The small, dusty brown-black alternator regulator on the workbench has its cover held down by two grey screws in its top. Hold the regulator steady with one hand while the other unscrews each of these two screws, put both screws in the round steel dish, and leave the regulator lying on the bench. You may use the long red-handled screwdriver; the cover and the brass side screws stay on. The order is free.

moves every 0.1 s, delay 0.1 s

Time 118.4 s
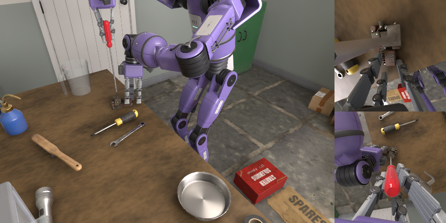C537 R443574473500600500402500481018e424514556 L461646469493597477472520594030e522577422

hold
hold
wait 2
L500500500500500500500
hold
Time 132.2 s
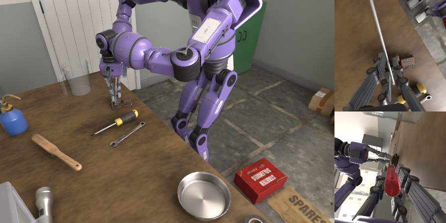C537 R437641520513505401499600505018e439573635 L443640468501600501599499515012e517584428

hold
hold
hold
hold
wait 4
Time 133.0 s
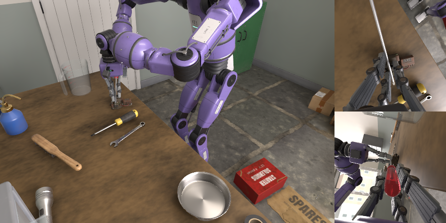C537 R437641520513505401499600505018e439573635 L443640468501600501599499516012e517584428

hold
hold
hold
hold
hold
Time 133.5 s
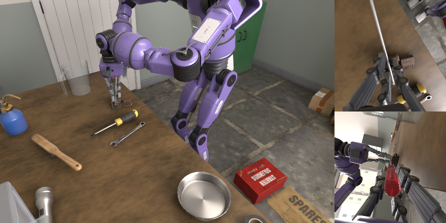C537 R437641520513505401499600505018e439573635 L443640468501600501599499515012e517584428

hold
hold
hold
hold
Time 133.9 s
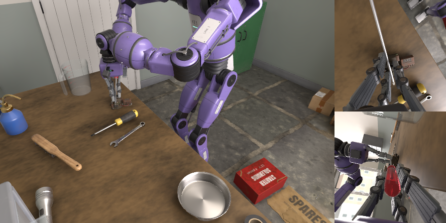C537 R437641520513505401499600505018e439573635 L443640468501600501599499515012e517584428

hold
hold
hold
hold
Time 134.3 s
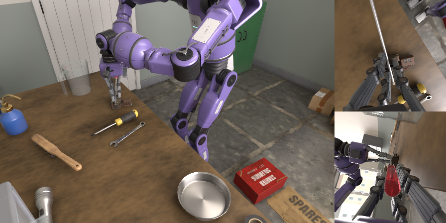C537 R437641520513505401499600505018e439573634 L443640468501600501599499515012e517584428

hold
hold
hold
hold
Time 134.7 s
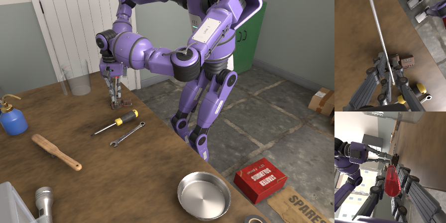C537 R437641520513505401499600505018e439573634 L443640468501600501599499515012e517584428

hold
hold
hold
hold
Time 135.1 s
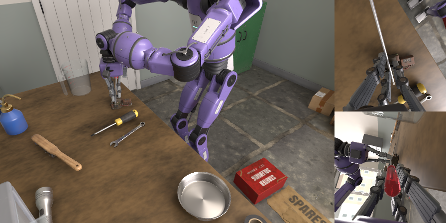C537 R437641520513505401499600505018e439573634 L443640468501600501599499515012e517584428

hold
hold
hold
R500500500500500500522
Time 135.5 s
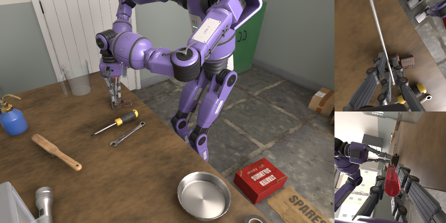C537 R437641520513505401499600505018e439573634 L443640468501600501599499515012e517584428

hold
hold
hold
hold
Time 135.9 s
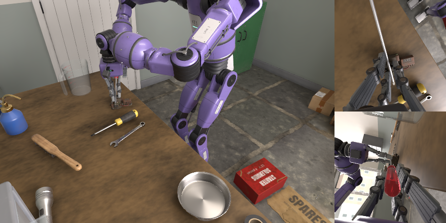C537 R437641520513505401499600505023e439573634 L443640468501600501599499515012e517584428

hold
hold
R499499508
R497499518
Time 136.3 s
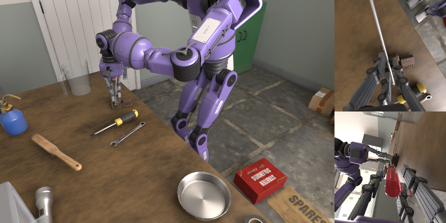C537 R437641521513505401499600505040e439573634 L443640468501600501599499515012e517584428

R496498531e503483509 L500501500
R496498541
R506495540
R522492532500500500496
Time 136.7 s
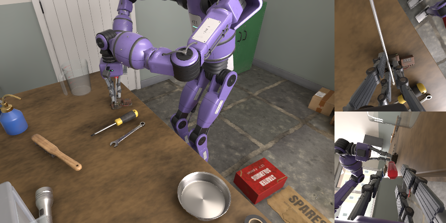C537 R436640536513506401499600506040e441566639 L443640468501600501599499515012e517584428

R536489519500500501500
R543488507500500503492 L500501499
R533491488501501512500
R516495471501501522493e500504500
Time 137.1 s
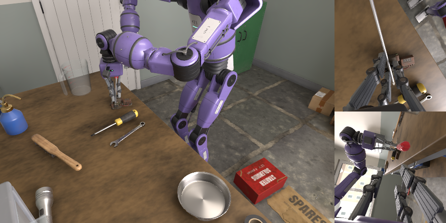C537 R452635542512507401494600507032e446558645 L443640468501600501599499515012e517584428

R507497463502500527500e497510496
R505498462503500528496e498513497
R505498462504500528500 L500501500
R504498463504500528497
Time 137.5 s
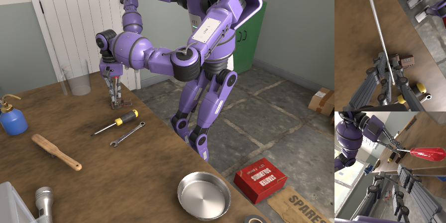C537 R455634526507514401455589510025e446562644 L443640468501600501599499515012e517584428

R504498467504500524500
R504499472504499520500e517537504
R504499474503499519497e534552510
R505498475503498518500
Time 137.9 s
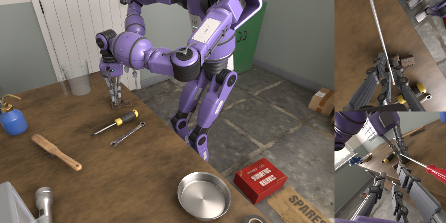C537 R458633512502521402427567513020e450576645 L443640468501600501599499515012e517584428

R502498478503499517500
R499500480504500517500e548559490
R501500475505499519496e527545479
R503499468505498523500e511539469
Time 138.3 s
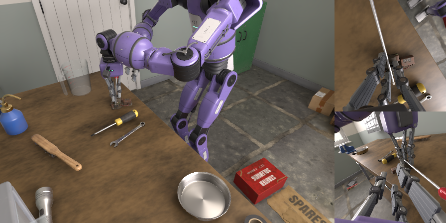C537 R459632501498526404411543514017e472604645 L443640468501600500599499515012e517584428

R503498463506497526497e495532463
R504499460507496526500e481523458
R502502458506497520500e472514456
R498508457503498510500e469508456
